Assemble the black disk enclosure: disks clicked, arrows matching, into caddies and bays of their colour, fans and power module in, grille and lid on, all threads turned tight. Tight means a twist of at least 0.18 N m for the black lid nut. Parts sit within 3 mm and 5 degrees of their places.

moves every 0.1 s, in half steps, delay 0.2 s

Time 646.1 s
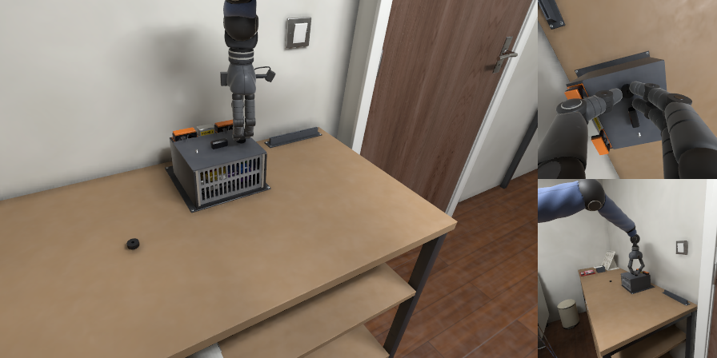C534 R485605460500600497528497404019t500477675i515515676m485522678e582488418

R431484415501442498500t500493501i500511502
R429488409500438500500i500505501
R428488406500436500500m500501501
R430490407500436500500
R428494406500438500500e435496464
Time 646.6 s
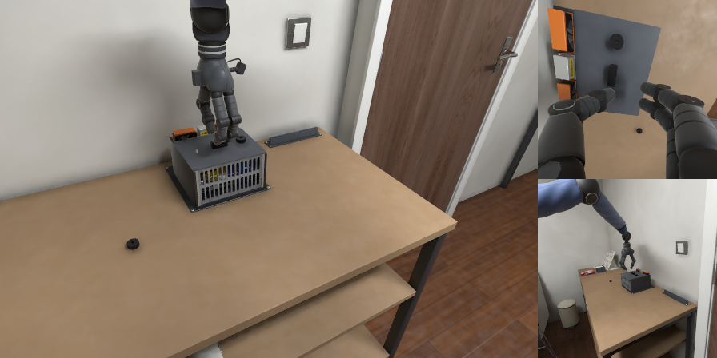C534 R468601439502600498572497430041t500468676i515531678m485531678e568481410

R430502407500438500500
R431516409500438500500
R433528412499440502500
R437546417499446502500
R443560425502450501500
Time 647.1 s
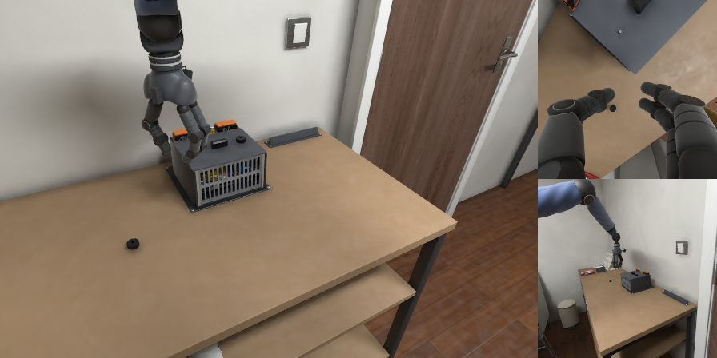C534 R449604415503600499598497480041t500467676i515531678m485531678e550479399

R448576432502454501500
R452580438499458502500
R457580443499462502500
R460574448499464502500e449560474
R470556459501472502500e464560486
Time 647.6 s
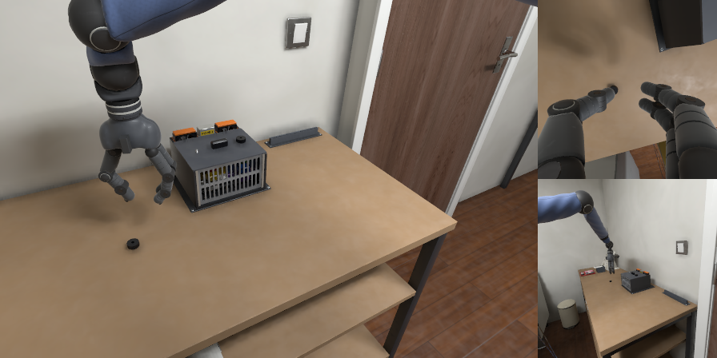C534 R437621399503600500598497518041t500467676i515531678m485531678e534489390

R482534474501484502500e482554499
R491514487499492502500e491536502
R500504494500498500500e496522501
Re496510499
R501496498
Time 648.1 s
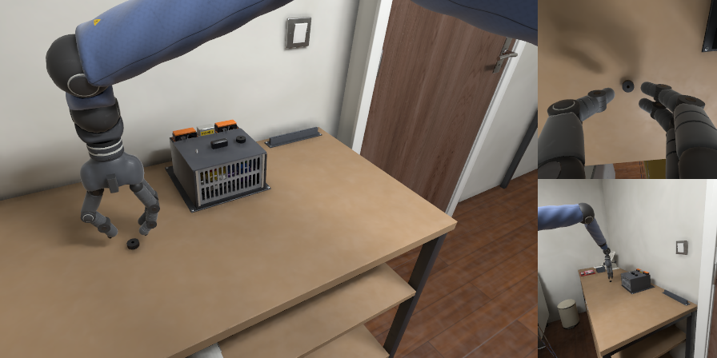C534 R431632392503600501593497536041t500467676i515531678m485531678e529498389

R501498498t500504500i500496500m500495500
R501506498i500495500m500494500
R501518498t500504500
R501534498t500504500i500495500m500494499
R501544498501498502500t500504500i500495500m500494499
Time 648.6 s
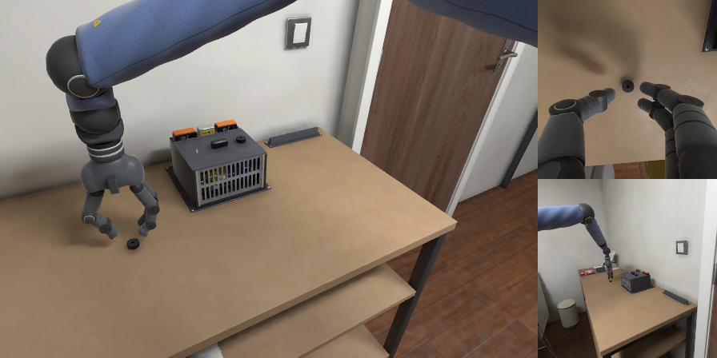C534 R431634392503600501594497535033t500471676i515527678m485526678e529499389

R501540498t500504500i500495500m500495500
R502526499t500504500i500495500m500496500
R501510498t500504500i500495500m500496500
Rt500504500i500495500m500495500
Rt500504500i500495500m500495500
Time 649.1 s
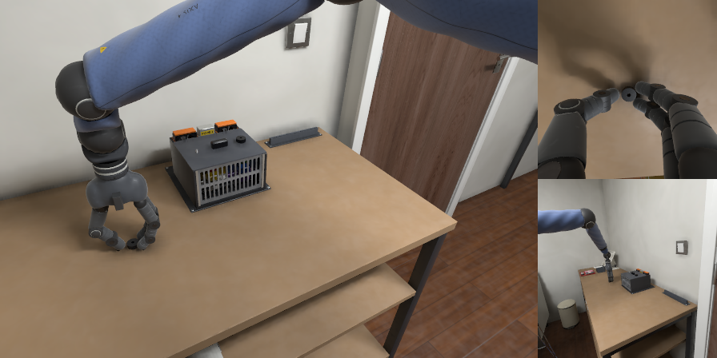C534 R431642392502600501593498536020t500477676i515520678m485519678e528505389

Rt500499500i500495500m500495500
Rt500506498i500496498m500496498
Rt500520492i500486494m500486494
Rt500532484i500478489m500478489
Rt500534482i500475488m500476488
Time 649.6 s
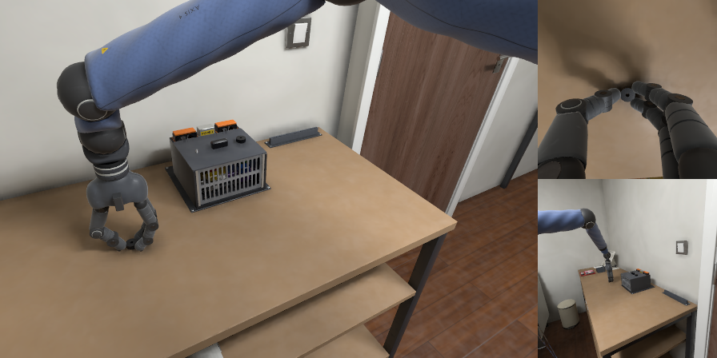C534 R431642392501600501593498536016t500478676i515516678m485515678e528505390

Ri500473487m500475488
Rm500476489
R501496498
R501482498
R502460501500498500500
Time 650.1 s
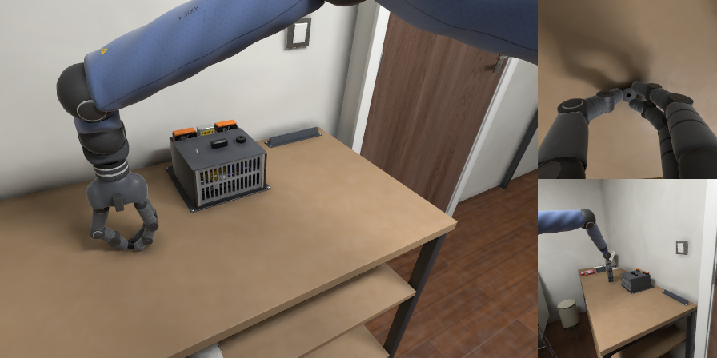C534 R431643392502600501593498536011t500481675i515516678m485514677e528505389

R509428513500492500500
R518406526501482498500
R526396536501474498500
R530396541501470498500
R532398550501468498500
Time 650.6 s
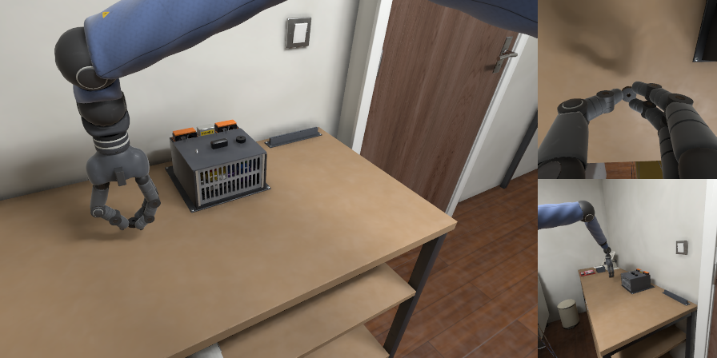C534 R435622398502600502587497549011t500481675i515516678m485514677e534491391

R535402555501462498500
R541418565499454498500
R548436575501448498500e539456510
R555464587501442498500e544480522
R560486593502438499500e539488523
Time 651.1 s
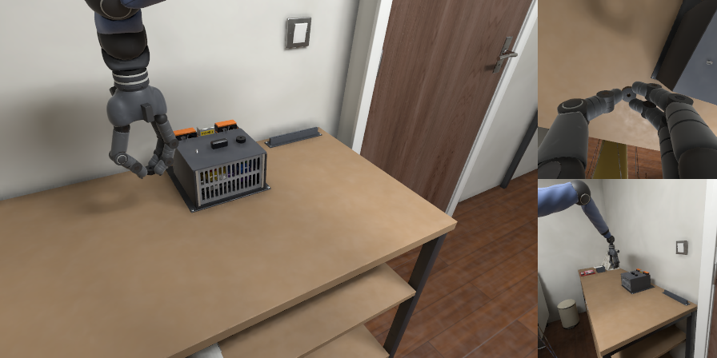C534 R444602413502600503565497576011t500481675i515516678m485514677e545472393

R561502597502434499500
R560506595502434499500
R554514585502440499500
R547514573502450501500
R533516548502466501500
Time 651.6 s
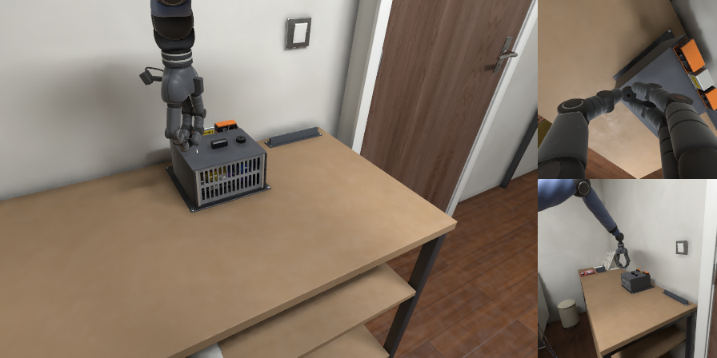C534 R461603440501600505508495600011t500481675i515516678m485514677e555467397

R518514526502482501500
R505510505502492501500t500531484i500472486m500477489
hold
hold
hold
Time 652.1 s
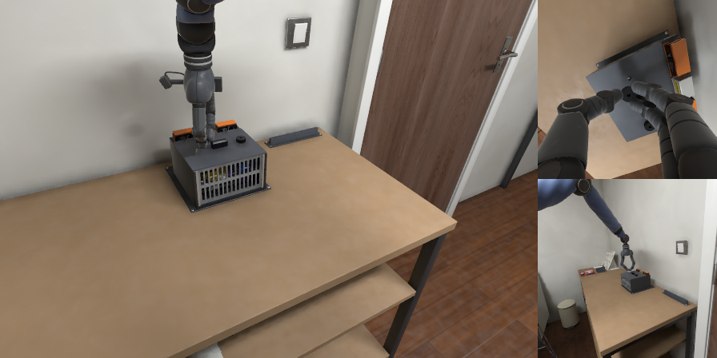C534 R465606446499600505495495600011t500481675i515516678m485514677e558468399

R492500498
R486506498
R478512498
R478514498
R484514498
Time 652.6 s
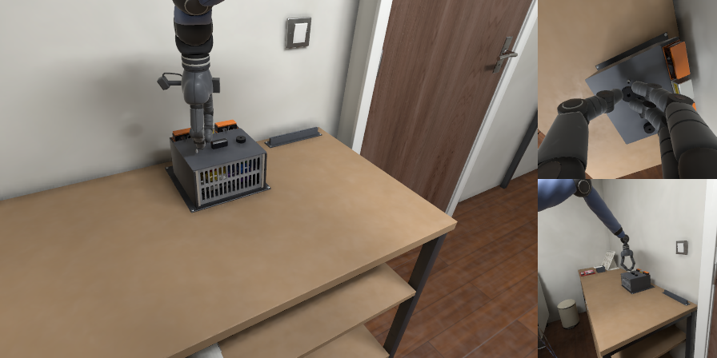C534 R461608446500600505496495600011t500481675i515516678m485514677e556470399

R494512498
R499508498502500501500
R499504498
R499504496
R499504498
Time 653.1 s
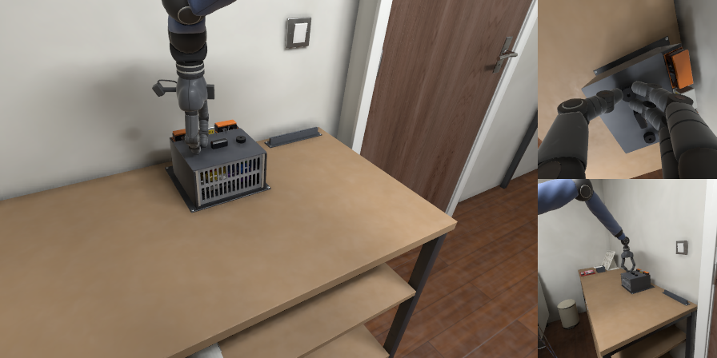C534 R460611446499600506496494600011t500481675i515516678m485514677e553472399

hold
hold
R499498498500522500500
R499498498500548500500
R499498498500578500500
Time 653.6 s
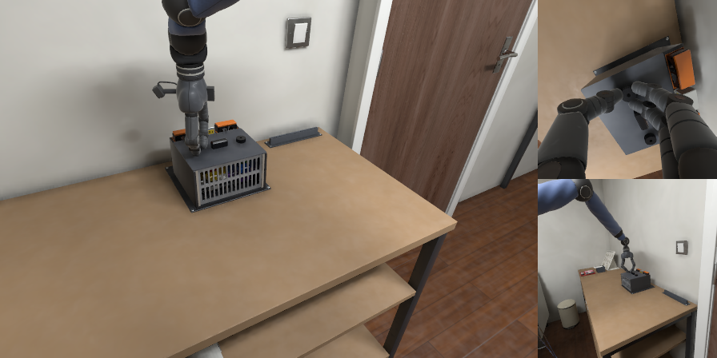C534 R460612446500600506506494600011t500481675i515516677m485513677e553474399

R496498499500598500500e492562521
R496498499498608499500
R498498499498610499500
R498500499501612498500i500472486m500478490
R498498499501612498500
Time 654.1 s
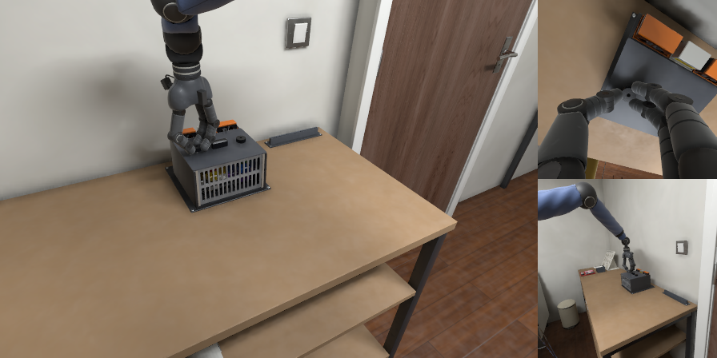C534 R459612446504600503582495557011t500481675i515516677m485513677e554485404

R500498500500612500500
R500500500500612500500
R502498501498612499500
R502498501498610499500
R502500501500608500500
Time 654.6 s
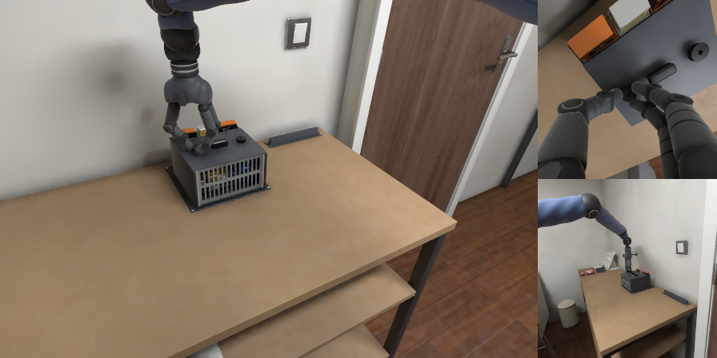C534 R459612447505600497592495460011t500481675i515516677m485513677e554497407

R502498501500606500500
R502498499500604500500
R502500499498602499500
R502498499498600499500e508528508
R502498499500600500500
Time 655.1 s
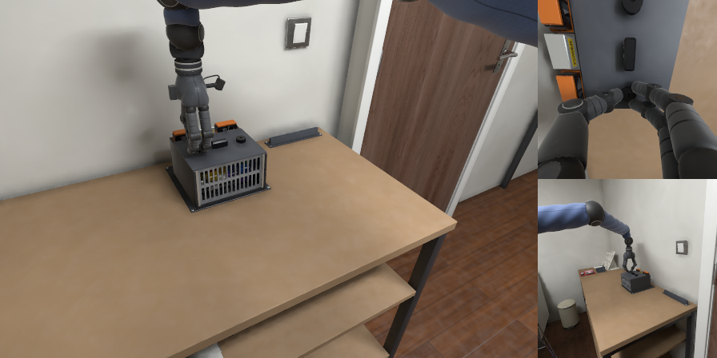C534 R459612447501600494521494402011t500481675i515516677m485514677e559507412

R502498499500600500500
R503498497500598500500
R503498497500596500500
R503498497500596500500
R501498496500596500500
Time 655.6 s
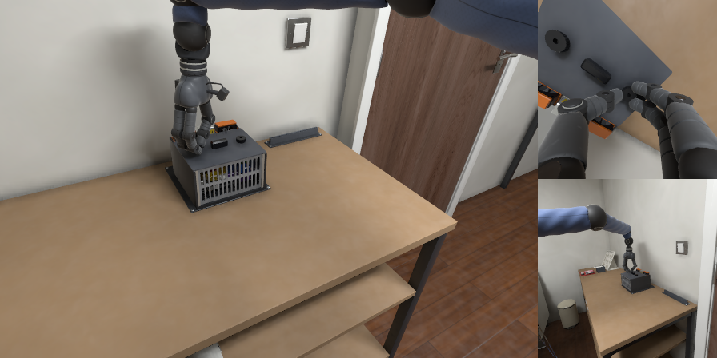C534 R460612447497600496444495417011t500481675i515516677m485514677e565513415

R501498496499596502500e509518506
R501498496499596502500
R501498496500596500500e502508501
R501498496500596500500e499504498
R499498496500596500500i500471485e494502498
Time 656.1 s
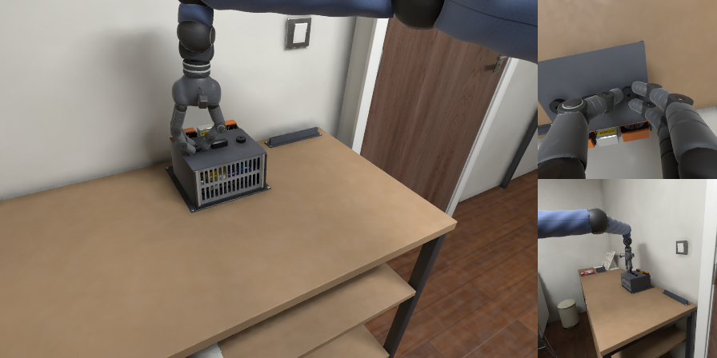C534 R460612447494600500401494490011t500482675i515517677m485514677e569517418

R499498498500596500500e492504498
R499498498500596500500e485494494
R499498498499596502500e487496494
R499498498499596502500e484494491
R499498498500596500500e480492490
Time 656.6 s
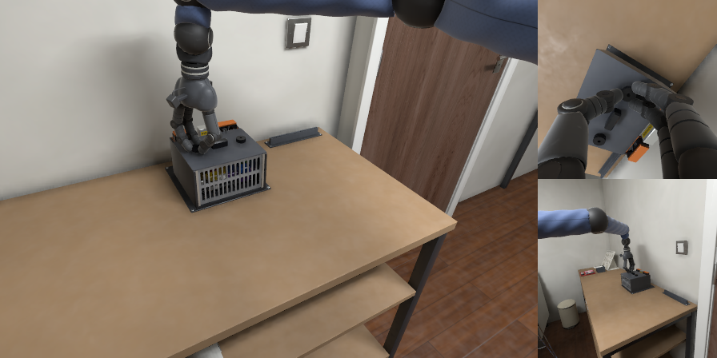C534 R460612446496600504429494570011t500481675i515516677m485513677e569516417

R499498498500596500500e476488487
R498498499500578500500
R501498498500542500500e486498492
R500498500
hold
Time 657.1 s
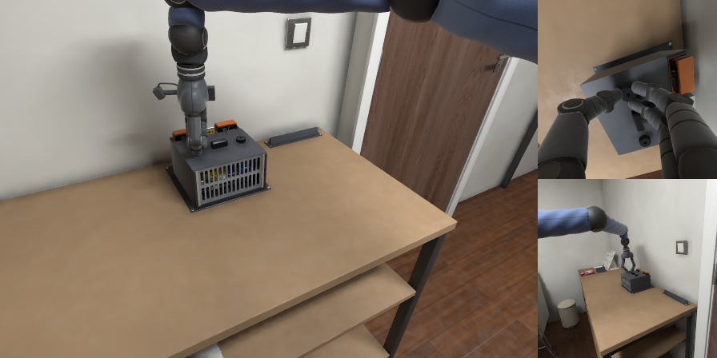C534 R460612446499600505491495599011t500481675i515516677m485513677e565513416

hold
R499496498t500518492i500483493m500488495
R497492497t500502500i500498500m500499500e489484493
R497486497502486501500t500499500i500501500m500501500e489472493
R499482496502468501500t500498500i500502500m500502500e499482498
R501482496500440500500t500498499i500503499m500503499
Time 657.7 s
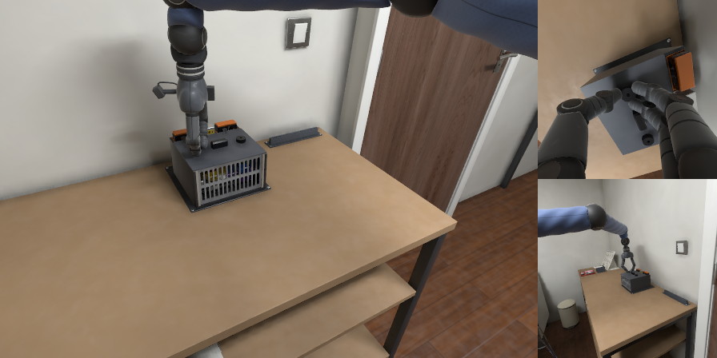C534 R460611446499600505488495599015t500478676i515517678m485514678e565509415

R501488496500414500500t500495500i500506500m500509500
R501494498500400500500t500496500i500506500
R502496501502398501500t500497501i500505501m500507501e504478499
R500496500502398501500m500504501
R501496498500398500500
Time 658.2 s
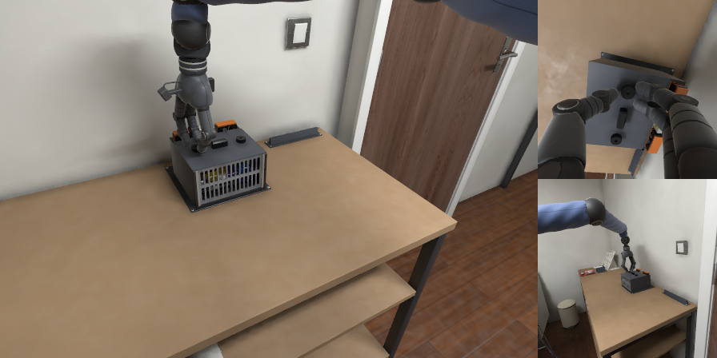C534 R460609447495600503418494558028t500474676i515524678m485524678e568504416

R501496498500398500500i500501500
R500498500500400500500i500501500e487474488
R500498500502398501500
R498496499502398501500
R499496498500398500500
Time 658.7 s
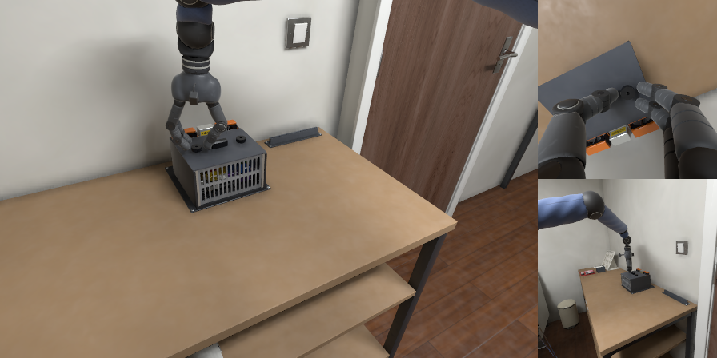C534 R460609447494600498405494469030t500473676i515525678m485525678e567496414

R498496499500396500500
R499498498502394501500e460470473
R499498498502394501500
R497494497502394501500
R497496497502392501500
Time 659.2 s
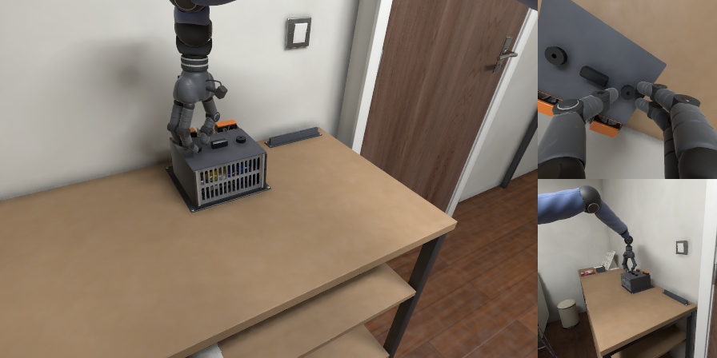C534 R460609447498600494470494405030t500473676i515525678m485525678e560488408

R497498497502390499500e449472459
R497498497502390499500
R497496495502390501500
R499496496500392500500
R500496494500398500500
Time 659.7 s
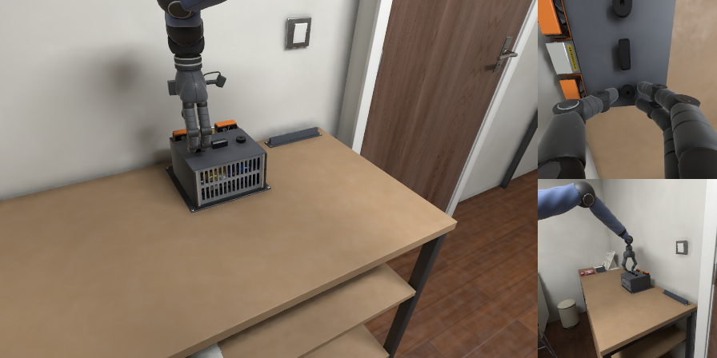C534 R459609447504600495564494424030t500473676i515525678m485525678e550478399

R497498495502402501500e475494479
R499498496502404501500e488504493
R499498496500404500500e489508495
R500496494500402500500e493504496
R500498494502400501500e497500497
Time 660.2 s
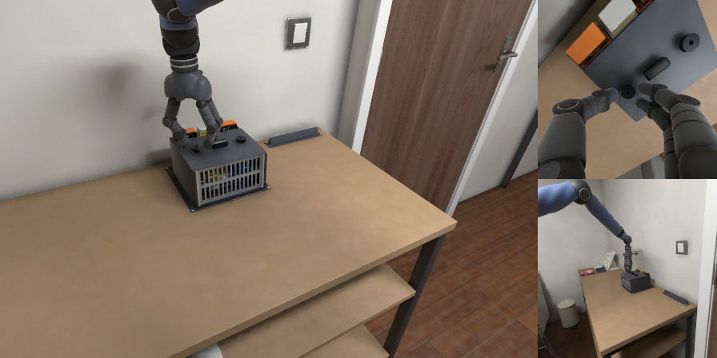C534 R459609447506600499600494494030t500473676i515525678m485525678e546474393

R502496494502398501500e500498500
R502496494500398500500e502500501
R501500496500396500500e503502503
R501502496500394500500e505502503
R501502496502396501500e509500506
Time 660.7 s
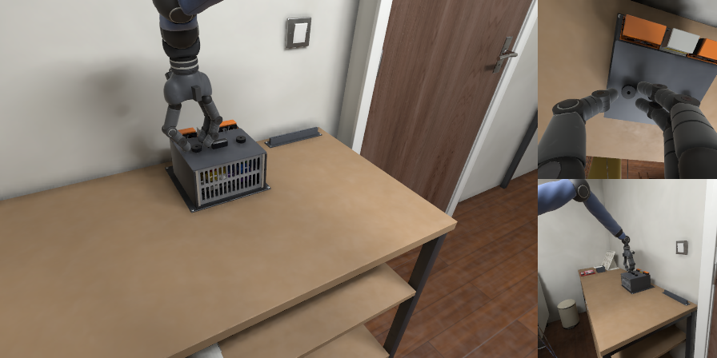C534 R459609446504600504565494576030t500473676i515525678m485525678e547471393

R503506495500398500500e510504509
R503506497500420500500e506510510
R501506498500460500500
R499504498
hold
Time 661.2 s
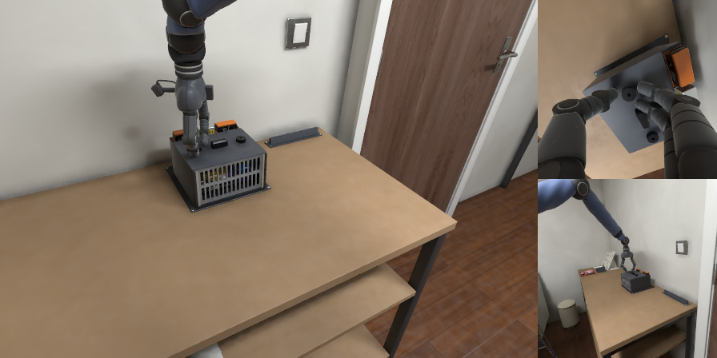C534 R460612446500600505496495600030t500473676i515525678m485525678e550469394

R499498496500500500500
hold
hold
R501498498t500505500i500495500m500495500
hold
Rt500505500i500495500m500495500
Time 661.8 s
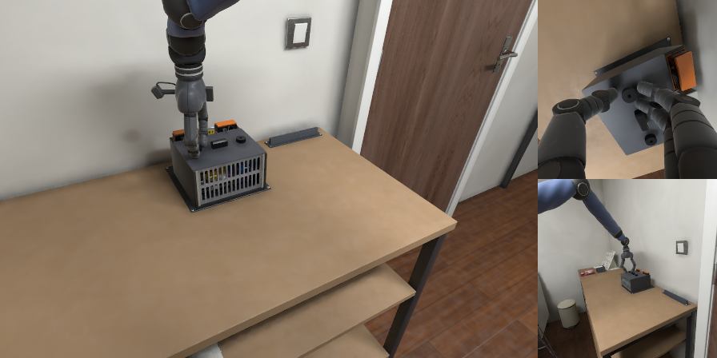C534 R460612446500600505496495600029t500473676i515525678m485525678e550470394

Rt500501500i500499500m500499500
Rt500508497i500494498m500494498
Rt500516493i500487495m500487495
Rt500515494i500489496m500488496
Ri500490497
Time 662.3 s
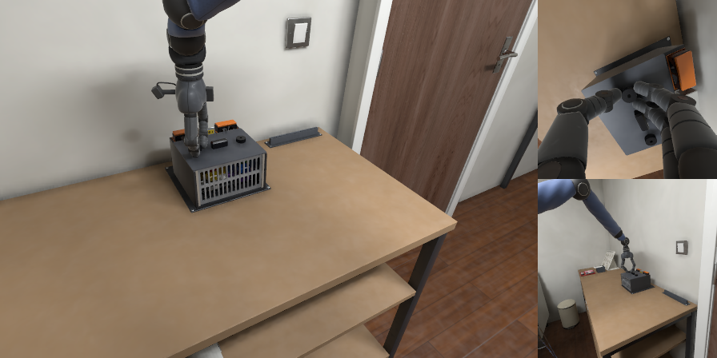C534 R460612446500600505496495600015t500481675i515518677m485518677e550470394

R499494498500516500500t500514495i500490497m500489497
R499496498500542500500e502532517
R498496499500570500500m500489496
R498496499500592500500
R498496499500606500500
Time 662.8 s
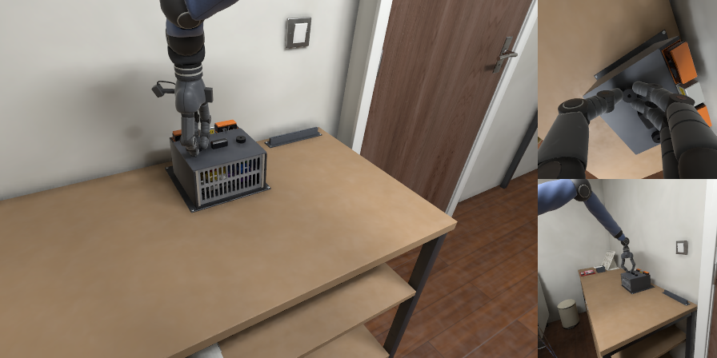C534 R460612446502600505531495595014t500481676i515517677m485517678e551474397

R498496499500610500500
R498496499501610498500
R498496499501610498500
R500496500500608500500t500513495i500491497m500491497
R502496501500608500500t500512495m500492497
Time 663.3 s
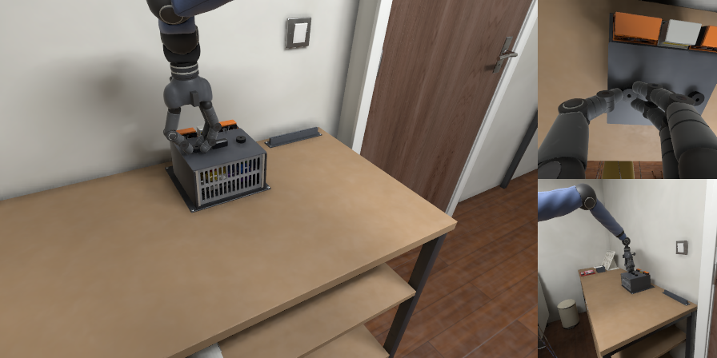C534 R459612446505600502594494535014t500481676i515517677m485517677e551485402

R502496501500610500500i500492497
R502496499501610498500t500512495
R502496499498608499500i500493497m500493497
R502498499498606499500
R502496499500604500500
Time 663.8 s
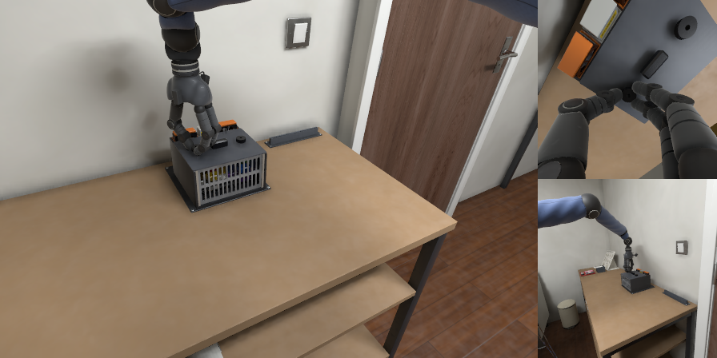C534 R459612447504600496574495433014t500481676i515517677m485517677e554497407

R503496497500604500500m500492497
R503496497498604499500t500513495i500491497m500491497
R503496497498602499500
R502496494500600500500t500514495e513530512
R502496494500598500500
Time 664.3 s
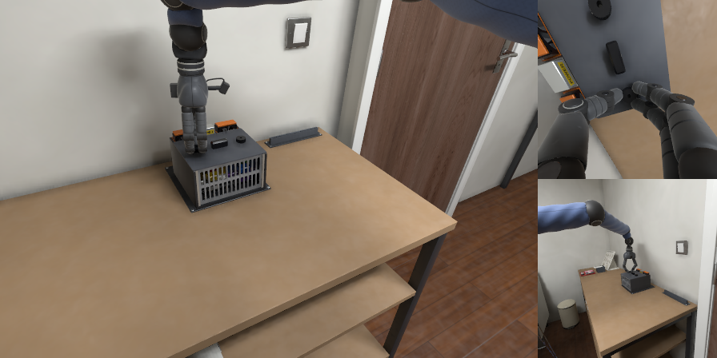C534 R460612448500600494498494400014t500481676i515517677m485518677e561507413

R502496494498598499500
R502496494498598499500t500512495i500492497m500492497
R500496494500598500500t500510496
R500496494500596500500i500493497m500493497e512526507
R500496494499594502500t500509496
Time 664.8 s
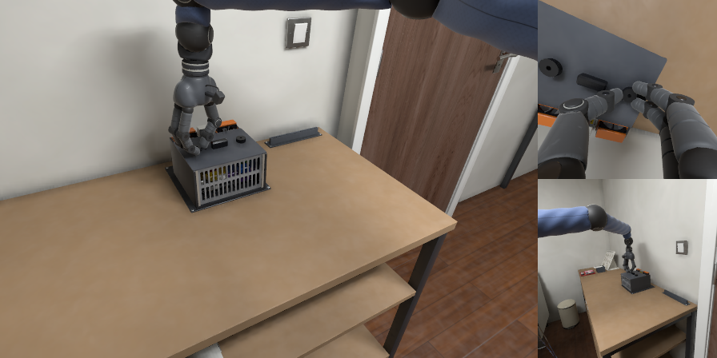C534 R460612447495600497416495446014t500481676i515517677m485518678e567513416

R500496494500594500500
R499496496500596500500t500510496e496512499
R497496495500596500500t500512495i500492497m500492497
R497496495499596502500t500514495i500490497m500491497e496502499
R497496495499596502500t500515494i500490496m500491497e491494495
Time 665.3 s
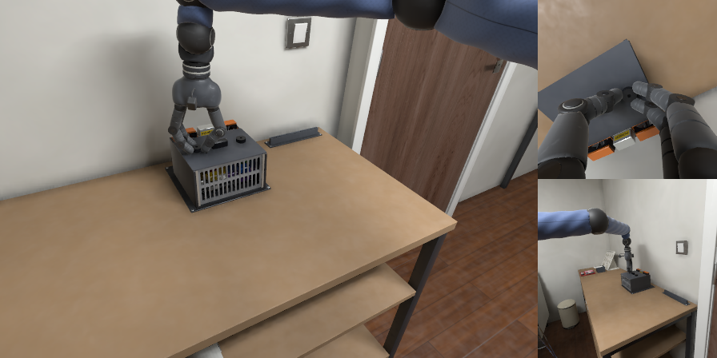C534 R460612446495600502402495520014t500481676i515517677m485517677e569517418

R497496497500596500500t500515494i500489496m500490497e486490492
R497496497500594500500t500515494i500490496m500492497e482498491
R497496497500596500500t500514495e480494490
R497496497500596500500t500513495i500491497e478488488
R496496499500586500500i500492497m500493497e478490488
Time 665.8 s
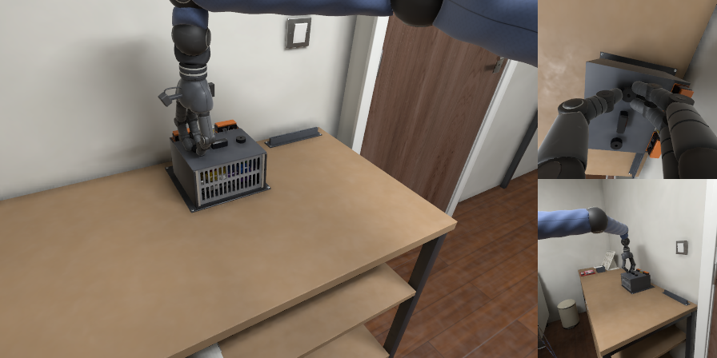C534 R460612446498600505460495592014t500481676i515517677m485517677e567515417

R498496499500554500500t500512495
Rm500494498
Ri500493497
hold
Rt500508497i500495498m500496499
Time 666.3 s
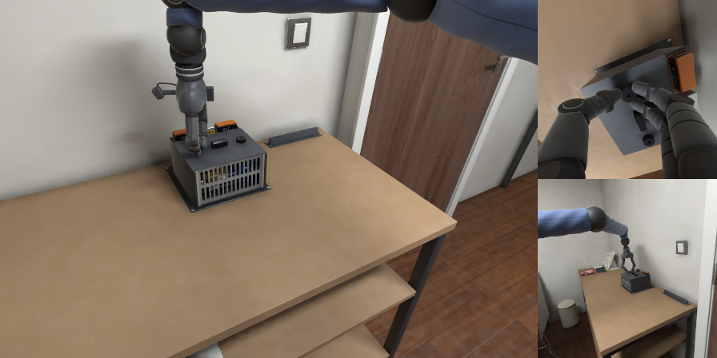C534 R460612446500600505492495600014t500480676i515517677m485517677e564513415

R501494498t500502499i500498499m500499499e497494497
R501490498502496501500t500499500i500501500m500501500e493482496
R501486498502484501500t500498500i500502500m500502500e499472496
R501482498502466501500t500497500i500503500m500503500e501482498
R501484496500438500500t500496500i500505500m500505500
R501490498500412500500i500506500m500506500
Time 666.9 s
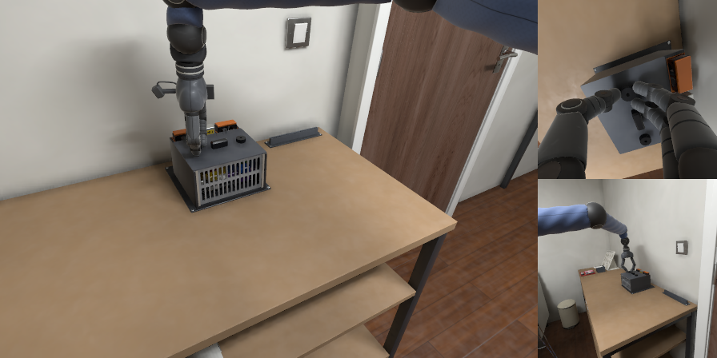C534 R460610446499600506475494597020t500477676i515520677m485519677e565508415

R502496501500400500500
R502496501500398500500t500499500m500503500e504482499
R501494498500398500500t500499500
R501496496500398500500
R501496498500398500500e492478492
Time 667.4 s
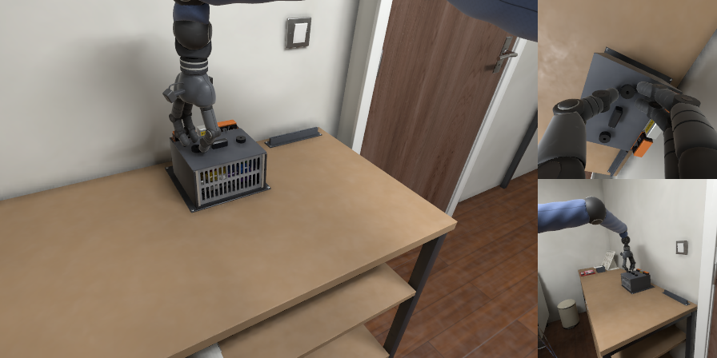C534 R460609446495600502408495540029t500473676i515525677m485525678e568503416

R500498500502400501500
R500496500502400501500
R500496500500398500500e476476483
R498496499500398500500
R496498499502396501500
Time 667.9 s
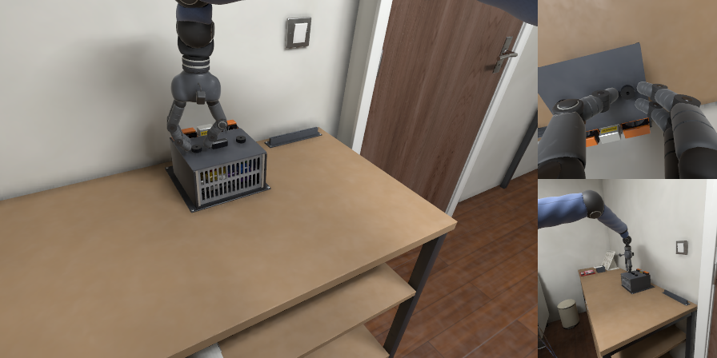C534 R460609447495600497413494451029t500473676i515525677m485525678e566495413

R498498499502394501500e460472473
R499496498502394501500
R497494497502394501500
R497498497502392499500
R497498497502388499500e449472459
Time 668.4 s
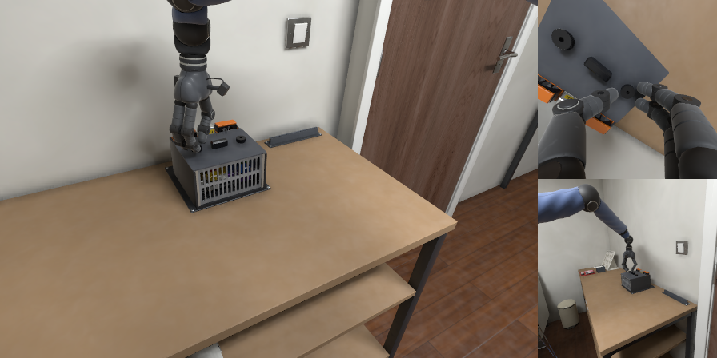C534 R460609447498600494481494402029t500473676i515525677m485525678e558486407

R497498495500388500500
R499496496500390500500
R499496496502394501500e457472460
R498496493502400501500
R500496494502402501500e477492479
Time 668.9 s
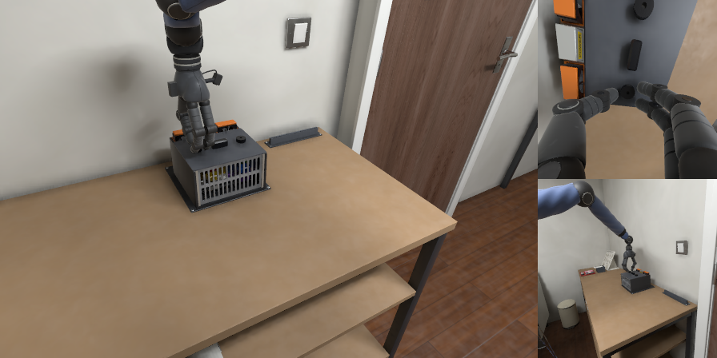C534 R459609447504600496573494431029t500473676i515525677m485525678e548476396

R499498496500402500500e489506493
R499498498500402500500e492510498
R499498496502402501500e493502496
R500496494502400501500e501498498
R502496494500398500500e500500500
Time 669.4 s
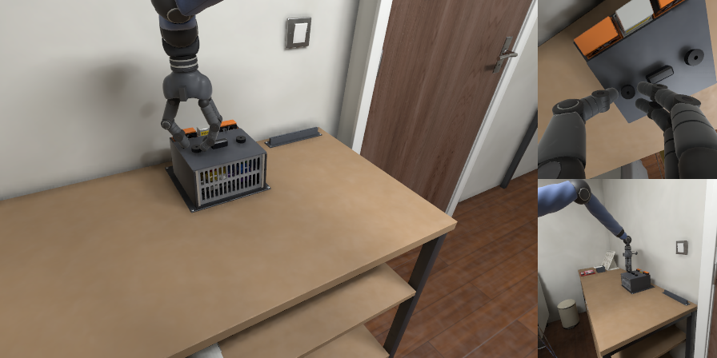C534 R459609447506600501599494514029t500473676i515525677m485525678e546473393

R502496494500398500500e499502502
R502500494500398500500e503500503
R502502494500396500500e507500504
R501504496502396501500e508504508
R503506497502398501500e508508510
